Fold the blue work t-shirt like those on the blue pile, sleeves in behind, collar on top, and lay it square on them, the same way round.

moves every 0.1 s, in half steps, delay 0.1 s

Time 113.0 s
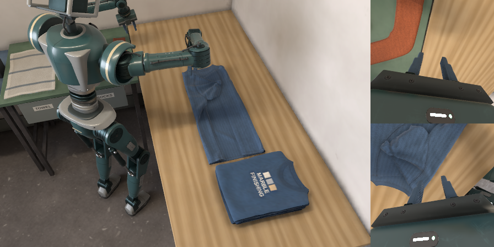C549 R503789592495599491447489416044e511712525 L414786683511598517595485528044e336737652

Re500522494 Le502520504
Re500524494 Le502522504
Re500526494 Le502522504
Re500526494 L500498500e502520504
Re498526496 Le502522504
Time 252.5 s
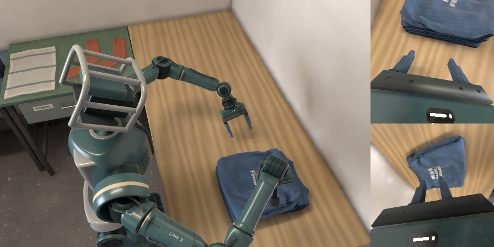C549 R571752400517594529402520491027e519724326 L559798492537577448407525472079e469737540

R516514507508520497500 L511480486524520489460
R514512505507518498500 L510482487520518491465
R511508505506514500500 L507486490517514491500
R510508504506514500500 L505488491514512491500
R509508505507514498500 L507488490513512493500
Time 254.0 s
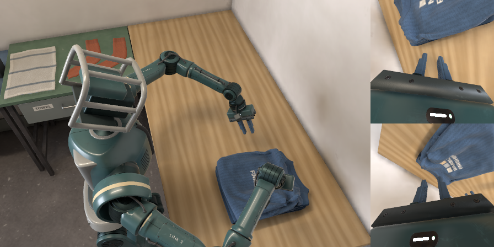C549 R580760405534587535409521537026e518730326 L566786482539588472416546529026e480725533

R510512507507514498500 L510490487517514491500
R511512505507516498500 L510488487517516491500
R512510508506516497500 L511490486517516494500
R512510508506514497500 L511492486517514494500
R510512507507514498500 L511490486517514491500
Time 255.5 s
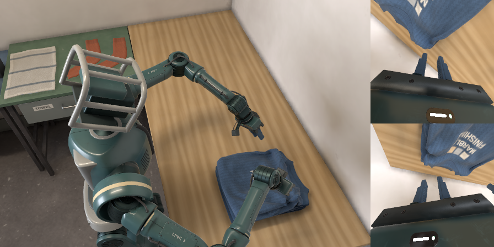C549 R588769410551580532432514572026e519737330 L575780471552585493448537577026e490719523

R509512508504514498500 L512496487515514492500
R507510507506514497500 L511498486515514492500
R507510504506514497500 L511498486515514492500
R506512505506514500500 L511498486514512494500
R507510507506514500500 L512498487513512493500e509490484
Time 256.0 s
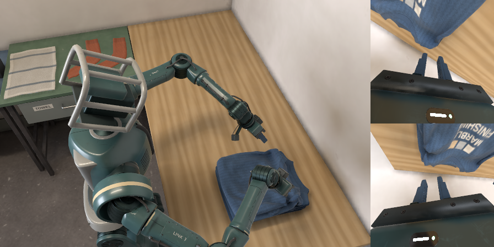C549 R590772411556578529442511581026e519739332 L578779467557582498461529588026e492718518

R507510507506512500500 L511498488514512491500
R509510505506512497500 L511498486515514492500
R507514507507516498500 L512498481518516492500
R510516510508520497500 L516498480522520488500
R510514510508522497500 L515498481522520488500
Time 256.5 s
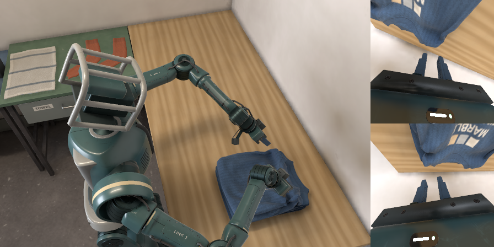C549 R592775413560576526453506588026e520741335 L581779463562578502474518595026e495716514

R509514508507520498500 L514498483521520489500
R507510507507518498500 L514498485520516491500
R506508505507514498500 L511500488515514492500
R502504504504508498500 L505500494510508495500
hold
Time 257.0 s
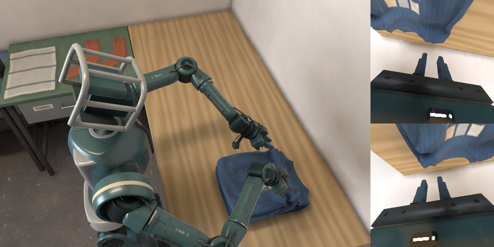C549 R594779416565573521470500595026e520745339 L585779459570571505492501600026e498715509

hold
hold
R501504499493490499522 L500504500489488500522
R503506497484480499500 L501506501480478501500
R506508497482476499500 L503508503477472501500
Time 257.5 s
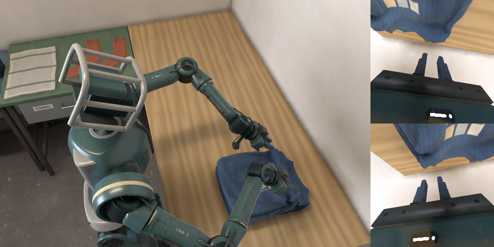C549 R594779416565573521468502595027e520745339 L585779459570571505490503599027e498716509

R506508497481476496500 L503508503477472501500
R504508498481476496500 L501508501477472501500
R504508498482476499500 L501508501477472501500
R504508498482476499500 L501508501477472501500
R504510498481476496500 L502512504477472501500
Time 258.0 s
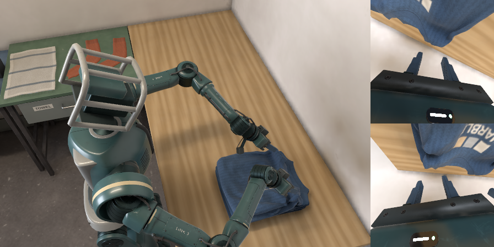C549 R595781415562575522448518584048e521742339 L585781459568573508465523591048e498720508

R504510498481476496500 L504510504476472499500
R504510498482476499500 L503510503477472501500
R504510498482476499500 L503508503477472501500
R504510498483476498500 L503510503477472501500
R506510497481476496500 L503512503476472502500
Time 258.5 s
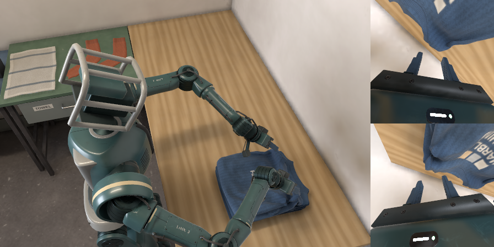C549 R597784415559577522432533566048e522740339 L586783460565575509444540572048e498725507

R506510497481476496500 L503510503477472501500
R504510498480476498500 L503510503477472501500
R506510497482476499500 L503510503477472501500
R506510497482476499500 L503510503477472501500
R504512498483476498500 L501512501477472501500
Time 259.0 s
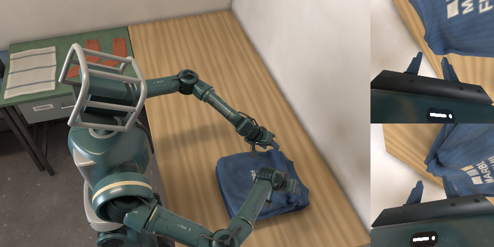C549 R598786414557579522421544543048e523738341 L587786461562578510428552545048e498729506

R504510498481474496500 L503510503476472499500
R504508498481476496500 L503510503476472499500
R504508498480476498500 L503508503477472501500e500504497
R504508498482476499500 L503508503477472501500
R504510498482476499500 L503508503477472501500
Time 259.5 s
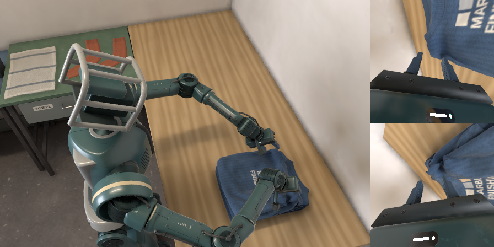C549 R599789414554581521416552516048e524737342 L588789461559580508420558513048e498732505

R504508498483476498500 L501508501476474502500
R504506498481476496500 L501508501476474502500
R504508498483478498500 L503508503480474501500
R509516503490486499500 L509516503487482499500
R513524504 L516524501
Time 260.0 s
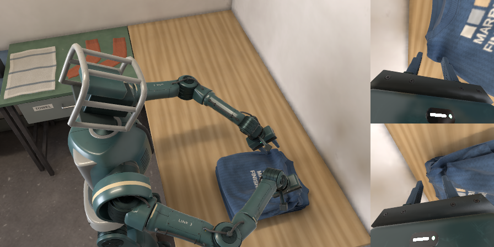C549 R601792413552584519417554487048e525736345 L588791462557582506420557479048e498736504

R516530504 L518528501
R517528505 L518526501
R517526505 L517526502
R514524505 L516522501
R513522504 L516520501
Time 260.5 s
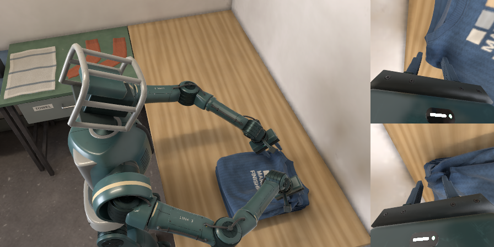C549 R604798415552584519417554486048e526739350 L593798463557582506421557477048e498739499

R511518502 L513518501
R509514503 L510516501
R509512503 L508512500
L506506500
hold
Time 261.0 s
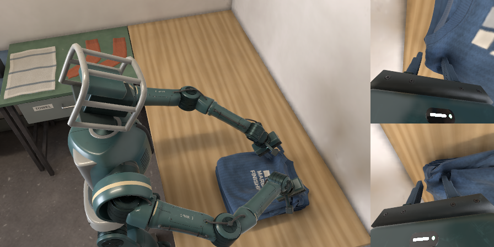C549 R607802416552584519417554487048e526741354 L596802463557582506421557477048e499741494

hold
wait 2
L503500503
R501504501499500499500
hold
L501502499
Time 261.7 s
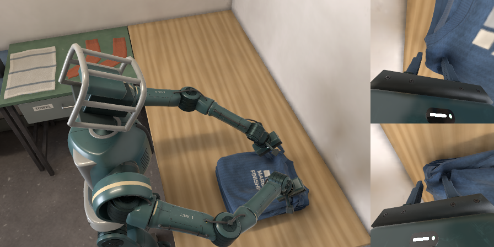C549 R607802416552584518417554486048e526741354 L596802463557582506421557477048e499741494

R501504499500500500500
hold
hold
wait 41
R500504500500500500460 L500500500500500500460
R500504500500500500460 L500500500500500500460
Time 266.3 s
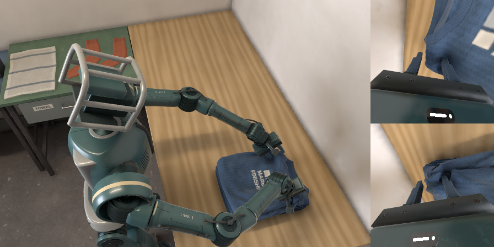C549 R607802416552584518417554486048e526741354 L596802463557582506421557477048e499741493

R501504499500500500460 L501500501500500500460
R503504500499500499490 L501502501500500500490
R503502500499500499490 L500500500500500500490
R500500500500500500490 L500500500500500500490
R500500500500500500490 L500500500500500500490
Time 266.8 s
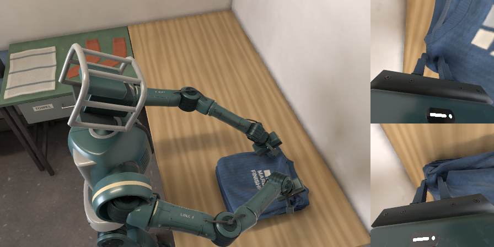C549 R607803416552584518417554486023e526741355 L596802463557582506421557477025e499741494

R501500499500500500491 L501500499500500500490
R500502500500500500491 L501502499500500500490
R500502500500500500493 L500502500500500500494
L500500500500500500495
hold
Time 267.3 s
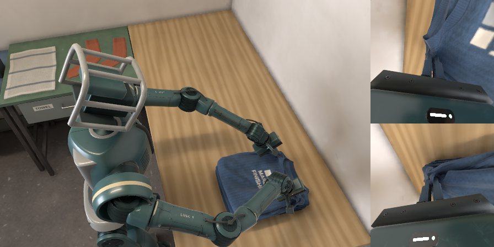C549 R607803416552584518417554486007e526741355 L596802463557582506421557477004e499741493

hold
hold
L500500500500500500490
hold
hold
R501500499
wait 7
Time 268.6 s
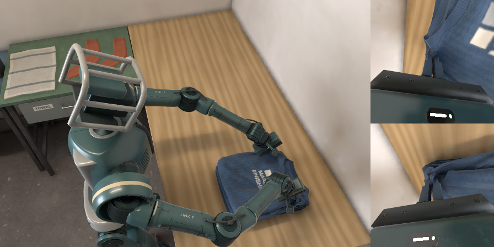C549 R607803416552584518417554486007e526741354 L596802463557582506421557477004e499741493

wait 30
R500494500 L500494500
R501486501 L499488501
R501480501 L500482503
R500476500501500499500 L500480503
R500474500 L500476500
R500474500 L499476499
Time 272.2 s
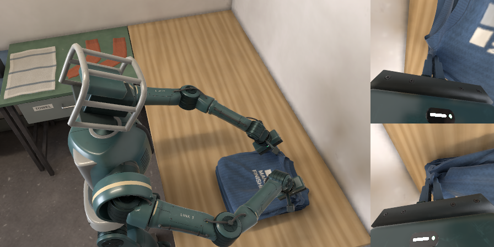C549 R607799416552584518417554486007e526739353 L596799463557582506421557477004e499740495

R500474503 L499476501500500503500
R501476501 L499476501
R500478500 L500480500
R500482500 L500486500
R500490500 L500492500
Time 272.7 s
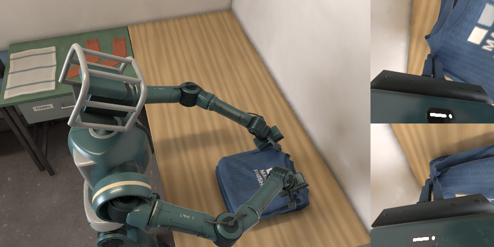C549 R607793416552583519417555486006e527736352 L596793463556583506420556477004e500737496

L500496500
hold
hold
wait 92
R504498498499502501540 L501498501499502501540
R506496497499500504540 L504496504500502503540
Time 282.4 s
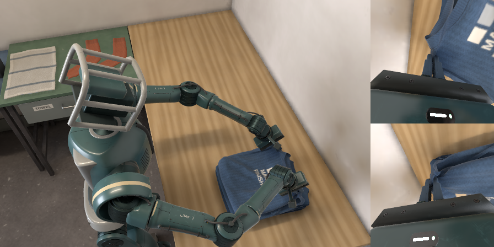C549 R607792416552583519417555486006e527736352 L596792463556583506420556477004e500736497

R510492498499500501540 L509492505500500500540
R513490501500500497540 L511490502500500497540
R514490505501500496535 L514488502501500496540
R513488507503500494500 L516488501503500494532
R511484505 L513484501
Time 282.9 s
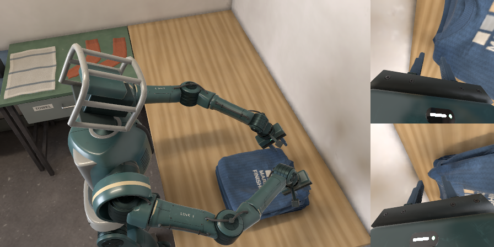C549 R610790416552583518417555486049e527735354 L598790464557582505420556478043e500735495

R510480504501502496500 L508482500501498496500
R506474503 L504474498
R500468500 L499468499e503476508
R496462496 L496462502e499476516
R490460496499500501500 L492460500499502501500e501476517
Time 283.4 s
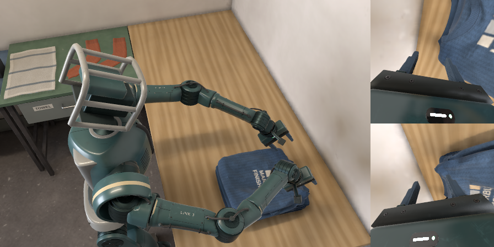C549 R612783417555582518419557487066e528731353 L600783464559580507422559478066e501731496

R483460495499498504500 L483460498499502504500e498480520
R477458492499498507500 L474458498499500507500
R470460485497500509500 L466460498497500509500
R463464484495500509500 L460464496496500510500
R458466483495500509500 L456468497498502511500
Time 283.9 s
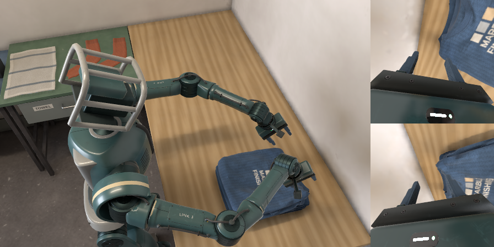C549 R606772414551585517416553486066e527726348 L594772464555583505419555478066e500726503

R457470484496500510500 L453470494499502513500
R456474483495500511500 L452474496499500513500
R454480482495500511500 L452478496498500511500
R454482482495500511500 L453482497498502511500
R456486480496498513500 L452486496496502513500
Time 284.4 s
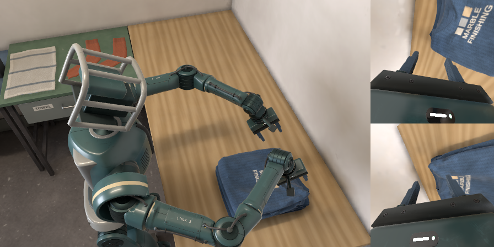C549 R595765410544589514413546483066e526722342 L583765462547588503414546477066e498723508

R458488483498498511500 L453490494496502513500
R460492484496500510500e492484479 L457492496498500511500
R464492486495500509500e492486482 L462494497499500510500
R470494488496500507500 L467496497499500510500
R483498492 L480498498
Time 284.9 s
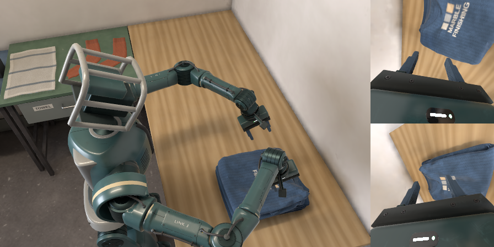C549 R584762405535593510409536481066e524719336 L570762461537593500410536477066e495722513

R494500497500500503500
hold
hold
hold
hold
R484498499499500501540 L484498502501500501540e495490511
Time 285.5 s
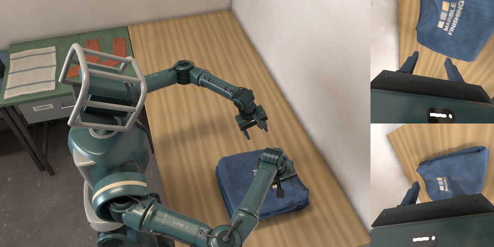C549 R582762404533594510408534481066e524719335 L568762461535594500409534477066e495722513

R469494498500500503540 L468494502500500503540
R456488497500500503540 L455490504500500503540
R450486497499500504535 L451488503500500506500
R443490499500500506500 L446488504500502506500
R442490497500500506500e488486478 L441488505500502506500
